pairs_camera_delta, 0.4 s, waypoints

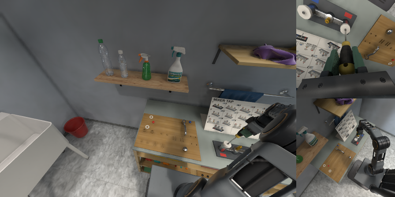R 565 195 563, -3 70 72, -93 25 -28, 31. Base. Camera 808, 0 -74 -68

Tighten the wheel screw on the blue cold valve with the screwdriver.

position x=+13 y=-13 z=-15 rotation rx=+0.0 ry=-26.1 rz=-24.0 grip=-9 | base forward=+0 left=+0 turn_left=+0.0
